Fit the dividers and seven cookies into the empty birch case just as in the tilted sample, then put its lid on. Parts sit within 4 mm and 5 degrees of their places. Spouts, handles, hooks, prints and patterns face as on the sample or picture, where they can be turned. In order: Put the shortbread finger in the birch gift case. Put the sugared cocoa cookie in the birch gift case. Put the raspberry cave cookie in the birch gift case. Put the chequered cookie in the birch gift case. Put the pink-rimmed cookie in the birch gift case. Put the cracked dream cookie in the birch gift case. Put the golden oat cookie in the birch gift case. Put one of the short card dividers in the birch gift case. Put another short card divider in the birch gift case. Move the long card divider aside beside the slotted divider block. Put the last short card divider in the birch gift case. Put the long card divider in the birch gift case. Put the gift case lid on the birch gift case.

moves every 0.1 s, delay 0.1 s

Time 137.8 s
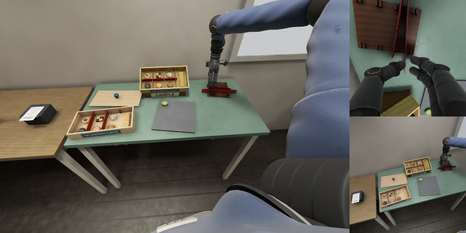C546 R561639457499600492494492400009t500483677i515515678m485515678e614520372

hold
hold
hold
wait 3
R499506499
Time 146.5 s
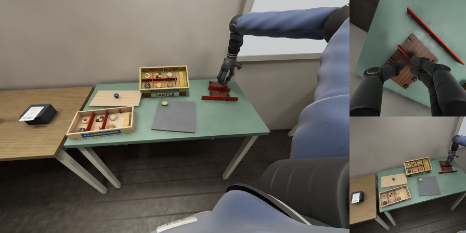C546 R588640463500600500414500448012t500482676i515516678m485517678e630530364

hold
Rm500505499
Rm500506500
Rm500506500
Rm500508501
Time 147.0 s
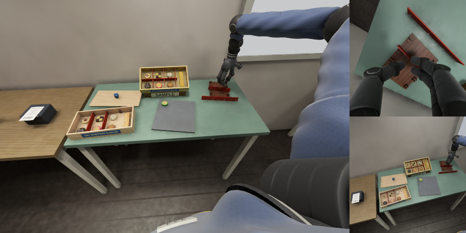C546 R588640463500600500415500448014t500482676i515516678m485521678e630530364

Rm500508501
Rm500508501
Rm500508500
Rm500508500
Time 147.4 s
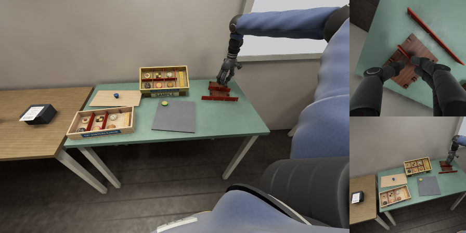C546 R588640463500600500415500448019t500482676i515516678m485530679e630530364

Rm500508500
Rm500508500
Rm500508500
Rm500508500
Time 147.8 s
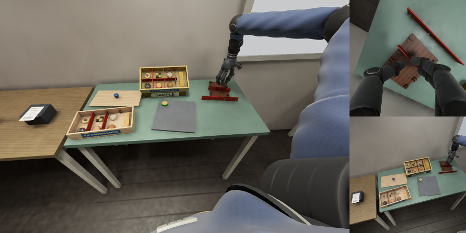C546 R588640463500600500415500448023t500482676i515516678m485539679e630530364

R500500499m500511499
R500508499
R500517498
R500523498m500503500
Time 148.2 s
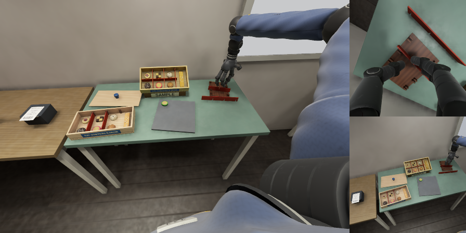C546 R589644463500600500415500448028t500482676i515516678m485549678e629532365

R500524498
R499519498
R500513498
R499505498
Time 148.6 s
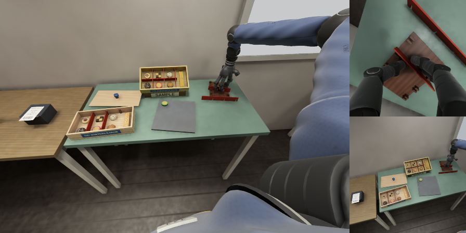C546 R589653463500600500415500448029t500482676i515516678m485551678e629536366

hold
hold
R500498499
Rt500512497i500488496
Rt500518493i500483493
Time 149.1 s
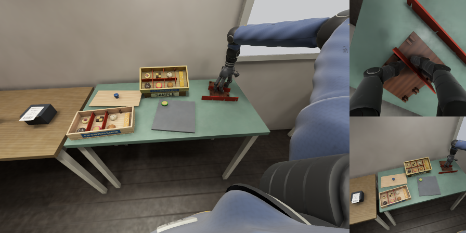C546 R589653463500600500415500448029t500482676i515516678m485551678e629536366

Ri500485493
Rt500511495i500486493
Rt500515493i500483491
Rt500517492
hold
Rm500499500
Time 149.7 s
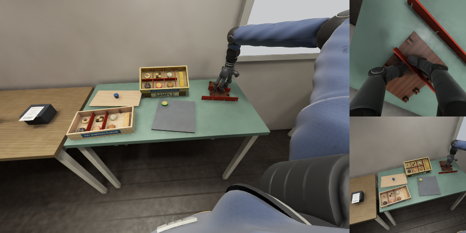C546 R589654463500600500414500448012t500496673i515509675m485551678e629536366

Rt500514493
hold
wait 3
R499496498
hold
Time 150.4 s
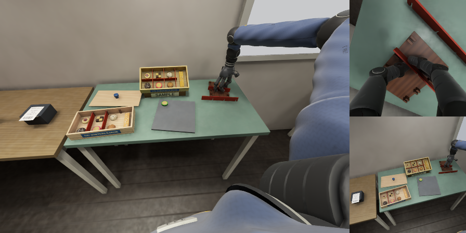C546 R589653463500600500414500448011t500496673i515509675m485551678e629536366

hold
hold
R499496499500500497500
R498495499501500494500
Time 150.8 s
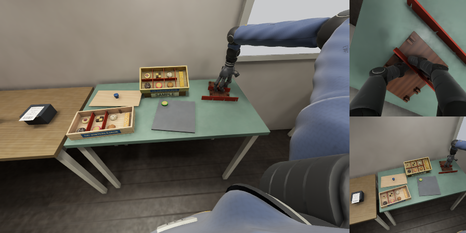C546 R589653463501600500414501448011t500496673i515509675m485550678e629536366

R497493499502500491500e483491510
R497492499501500490500e480490511
R497492499501500489500
R498494499501500489500
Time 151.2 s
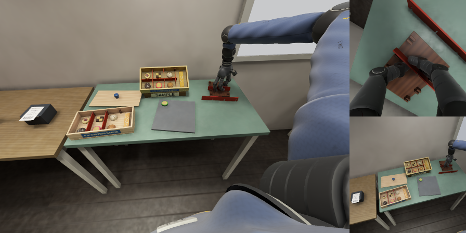C546 R588651463514599502415513448012t500496673i515509675m485551678e623532370

R498495499502500491500
R499497498501500493500
R500498498m500498502
Rm500497502
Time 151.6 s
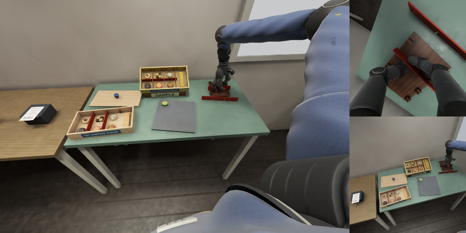C546 R588650463522597503417520449012t500496673i515509675m485552678e619530372

hold
Rm500499500
Rm500498499
R500500500m500498498
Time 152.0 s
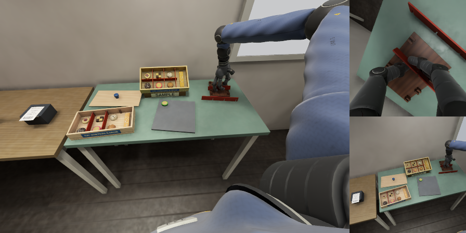C546 R588650463522597502417520449012t500496673i515509675m485551679e619530372

R500500500500499500500m500497498
R501500500500499503500m500496498
R501500499500500505500m500498500
R501499499
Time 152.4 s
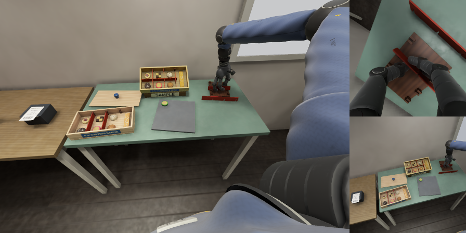C546 R588651463518598502416517448010t500496673i515509675m485548676e621531370

hold
hold
hold
Rt500483503i500511501m500502501
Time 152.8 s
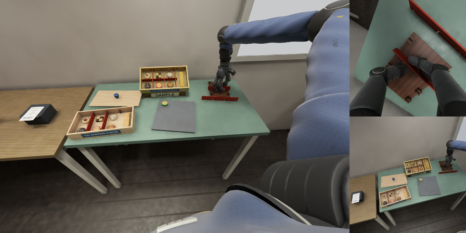C546 R588651464517598502416516448010t500496673i515509675m485549677e621531370

Rt500484503i500510500
Rt500484503
Rt500487502i500511502
Rt500496501i500504502
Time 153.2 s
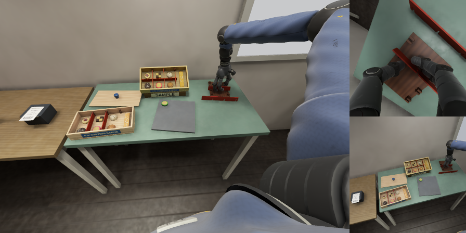C546 R588651464518598502416516448033t500479676i515519676m485551678e621531370

Rt500501500i500500502
hold
Ri500497501
hold
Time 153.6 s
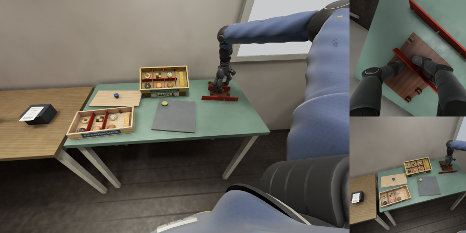C546 R588651464518598502416516448033t500480677i515519678m485551678e621531370

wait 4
R499499498
hold
hold
hold
R500490499
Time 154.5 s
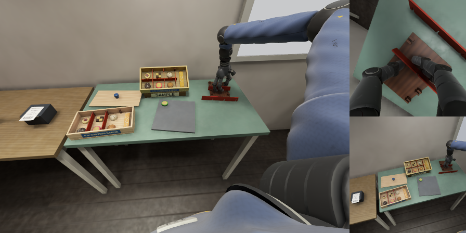C546 R588651464518598502416516448033t500480676i515519678m485551678e621531370

R500482499500500501500
R500478499500500505500
R500479498499500508500
R502480498498500511500
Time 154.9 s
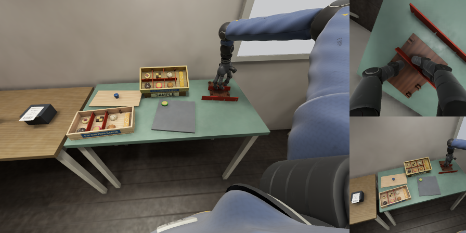C546 R588645464513599502415512448033t500480676i515519678m485551678e625530368

R501483499498500512500
R501490499499500508500
hold
R498497499
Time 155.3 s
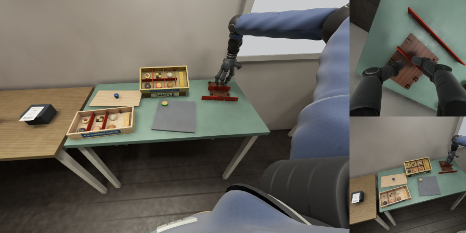C546 R588640464500600500415500448033t500480676i515519678m485551678e629531365

hold
Rt500502500i500498500m500496500
R499496498500497500500m500488500
R498494498499493500500t500501500m500488500
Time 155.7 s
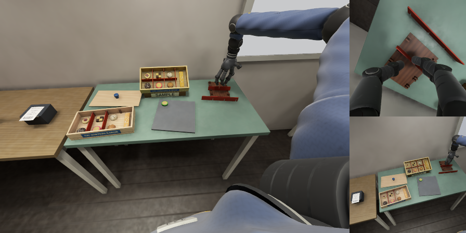C546 R588640464500600500415500447031t500481676i515518678m485549678e629530365

R497493499498489500500m500488500e488494507
R496494499498486500500m500488500
R495495499498485500500m500488500
R495498498498485499500m500488500
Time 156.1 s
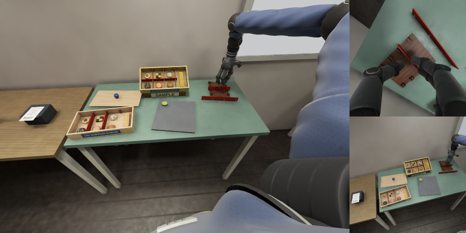C546 R587638464500600498425499434022t500481676i515517678m485534678e626528366

R495499498498485499500m500488500
R495498498497484499500m500488500
R495498498497484499500t500505498i500496499m500498499
R494498499498485499500t500500501i500501500m500497500
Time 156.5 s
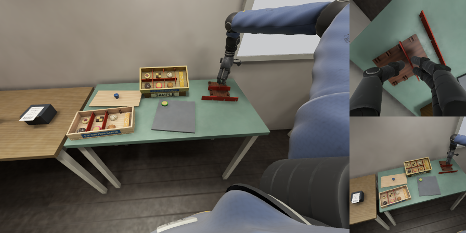C546 R585638463502600494442497419015t500481676i515517678m485521678e621526369

R494498498498485499500t500499500i500501500m500497500
R495497498498485499500
R495498498498485499500t500499500e486495506
R494498498499485499500
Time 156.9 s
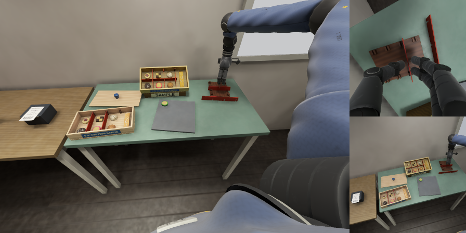C546 R583638463505600492461495408014t500481676i515517678m485518678e617524371

R494497498499485499500
R495498498498486499500
R497498499499491499500
R498499499
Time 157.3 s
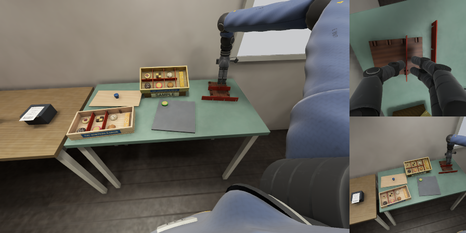C546 R581638463508599491481493402013t500481676i515517678m485517678e614522372

hold
R500498498500500500500
hold
Rm500511500
Rm500512501
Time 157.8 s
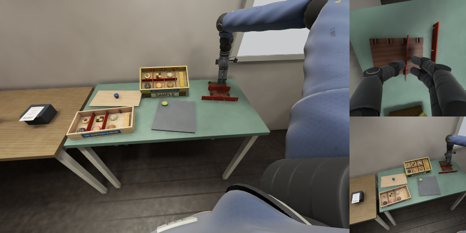C546 R581638463508599492482493402014t500481676i515517678m485517678e614522372

Rm500512501
Rm500514501
Rm500513500
Rm500513500
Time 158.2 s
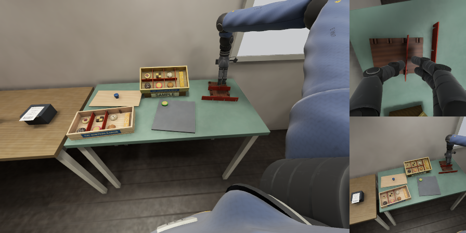C546 R581638463508599492482493402021t500481676i515517678m485533679e614522372

Rm500513499
Rm500512499
hold
hold
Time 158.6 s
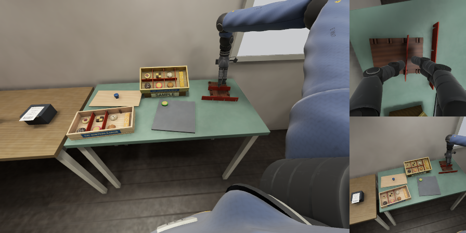C546 R581638463508599492482493402029t500481677i515517678m485548678e614522372

hold
hold
R502498498501506500500
R504498499502513501500
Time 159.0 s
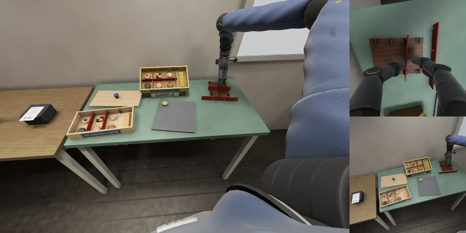C546 R582638463508599492479494402030t500481677i515517678m485551678e615523372

R506499499502516502500
R506498499502516502500
R506499498502516501500
R505498499502516501500
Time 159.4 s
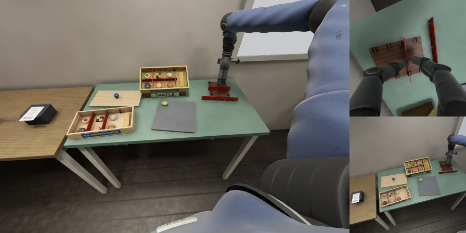C546 R584638463504600493457495410030t500481677i515517678m485551678e619525370

R505498499502515501500
R506498499503515501500
R506499498503516501500
R506499498503516501500e507504497
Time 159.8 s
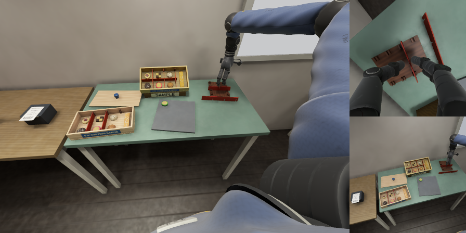C546 R586638463501600496438497422030t500481677i515517678m485551678e624528367

R505500499502516500500e505504497
R503500499502515500500
R502503498502515500500
R502505498503514500500
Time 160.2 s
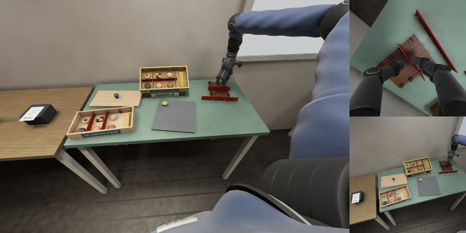C546 R588640464500600498422499437030t500481677i515517678m485551678e628529366

R501511498502508500500
R500518498
R499524499
R500524499
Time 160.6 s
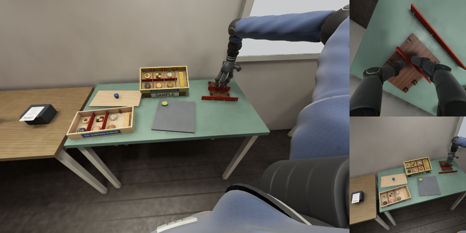C546 R589647464500600500418500443030t500481677i515517678m485551678e629533366

R500519499
R500513498e496506504
R499505498
R499500498
